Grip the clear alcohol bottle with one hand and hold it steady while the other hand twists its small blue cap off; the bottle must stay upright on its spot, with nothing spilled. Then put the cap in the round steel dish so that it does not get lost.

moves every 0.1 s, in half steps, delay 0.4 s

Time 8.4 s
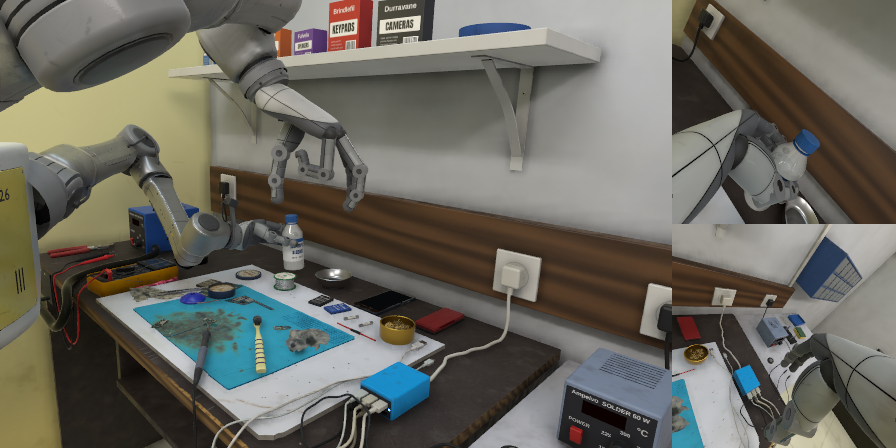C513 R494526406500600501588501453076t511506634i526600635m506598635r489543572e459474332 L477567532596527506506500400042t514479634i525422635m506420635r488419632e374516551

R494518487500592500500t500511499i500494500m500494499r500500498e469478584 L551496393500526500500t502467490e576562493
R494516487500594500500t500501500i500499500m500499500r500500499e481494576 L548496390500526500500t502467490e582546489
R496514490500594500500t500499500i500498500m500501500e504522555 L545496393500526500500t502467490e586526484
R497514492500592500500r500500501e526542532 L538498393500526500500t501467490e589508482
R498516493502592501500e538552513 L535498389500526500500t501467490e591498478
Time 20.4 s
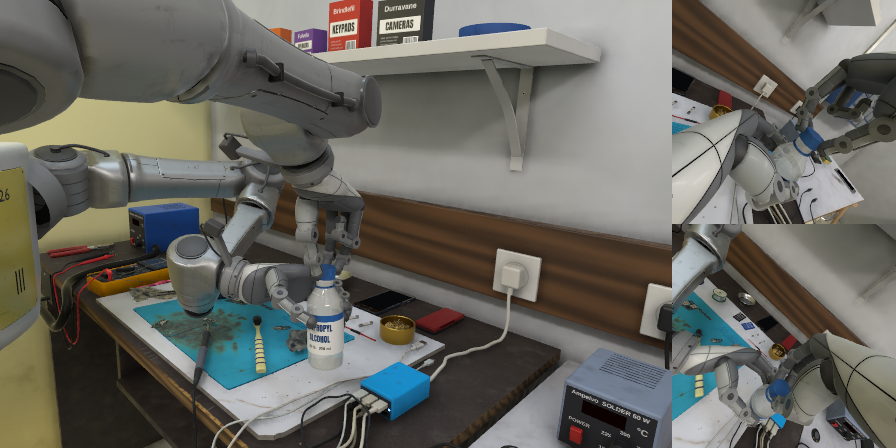C513 R499546405500600500554500584020t516533633i526569635m507570634r489547560e458486303 L501565406562526426423500436042t514479634i525422635m507420635r489420631e460531506

Rt503528489 Lt498466490
Rt503528489 Lt498467490
Rt503527489i497486496 Lt498467490
R499498504t503528489 L498498510500498500500t498466490
R502498512t503528489 L500498528500494500500t498466490e492480514
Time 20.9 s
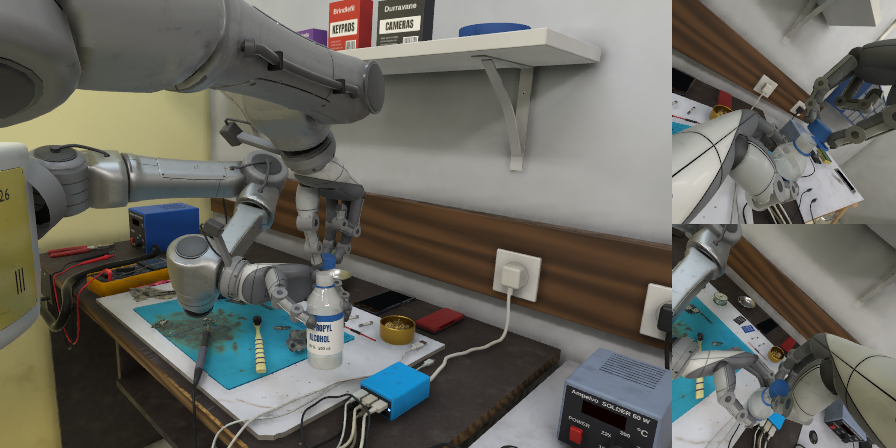C513 R500544405500600500555500584020t516533634i526569635m507570634r489547560e458486303 L501565406562526426423500436042t514479634i525422635m506420635r489420631e460531506

R505500519t503527490i497485495 L504498551500490500500t498466490e487450521
R507502526t503526490 L507496574500484500500t498467490e477446530
R509508532t503526490 L508496594500480500500t498467490e462462547
R510518534t503526490i497486495m499489496 L508498611500476500500t498467490
R512526535t503526490 L505498623500474500500t498466490
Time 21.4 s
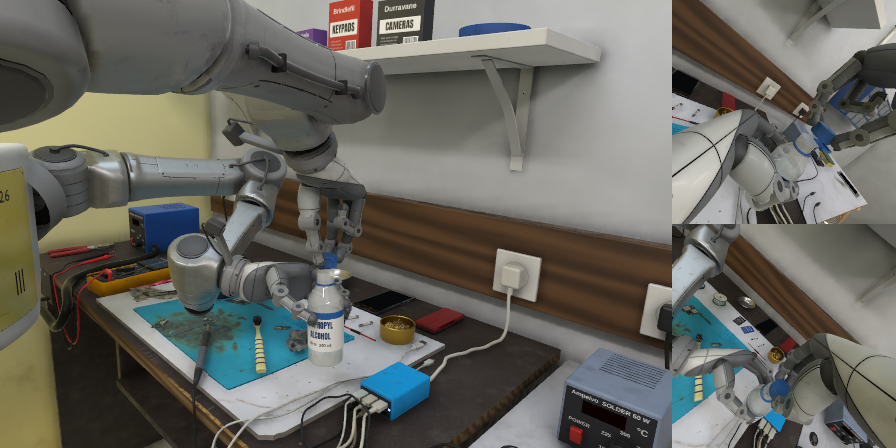C513 R500544407500600500555500584020t516533633i526570635m507570635r489547560e459486305 L501565411564526428425500433042t514479634i525422635m506420635r489420631e458527509

R512536535t503526490 L502496626500474500500t498466490
R511546537t503526490m500488496 L496496625502474501500t498466490
R509552536t503527489i498485495m500488495 L491496626502472501500t498467490
R510554534t503527489 L486496623500472500500t498467490
R511556532t503527489 L480496621500472500500t498467490
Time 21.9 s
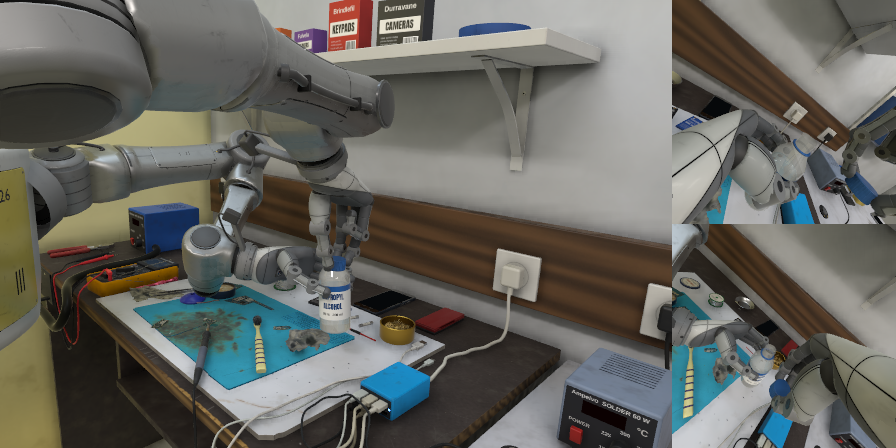C513 R504551417499600500555500584020t516533633i525570635m506570635r489547560e463489314 L504564445579526444442500418042t514479634i525422635m506420635r489420631e444520525

R512556530t503527489 L473496623501472498500t498466490
R510556528t503527489e516532536 L469496621501472498500t498466490
R508552524t503527489 L462498618500472500500t498467490
R506550522t503527489i497484495m500487495 L456498616500472500500t498467490
R505548519t503528489 L452496616500472500500t498467490
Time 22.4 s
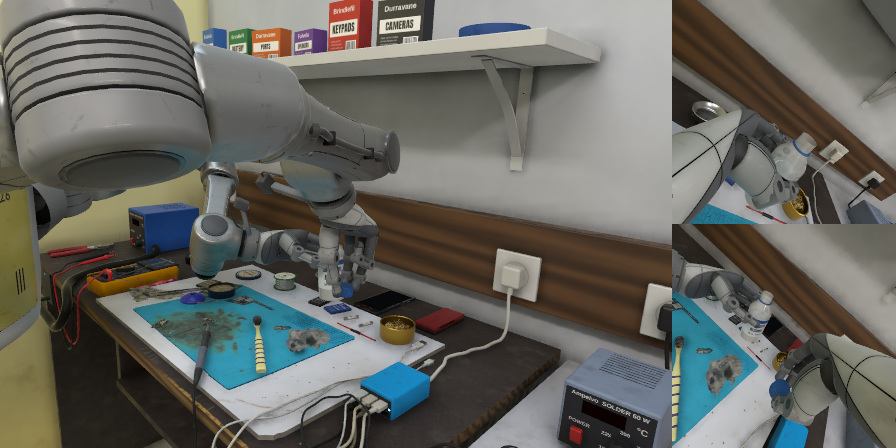C513 R508566427499600500555501584020t516533633i526570635m506570635r489547560e469497324 L500564479590526465464500407042t514479634i525422635m506420635r489420631e421516540

R504546517t503528489 L448496615500472500500t498466490m500512496
R504542512t503528489 L443496611500472500500t498467490
R503540510t503527489 L438496607502474501500t498467490
R500536506t503527489 L441500599502474501500t498467490
R499534504t503527490 L449510592500474500500t498467490
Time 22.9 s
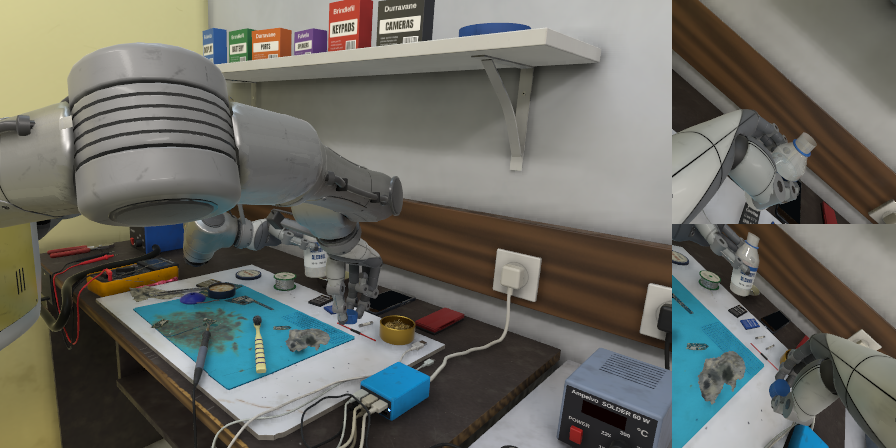C513 R510578432499600500555501584020t516533633i525570635m507570635r489547560e471504331 L489564507596526486485499401042t514479634i525422635m506420635r489420631e396510547

R500530500t503527490 L467524577500480500500t498467490
R501528498t503527489i498485495m500488495 L492542559t498467490
R499522497t502527489 L506552539t498467490
R498518499t502527490 L509552521t498467490
R498514499t502527490 L506540507t498467490
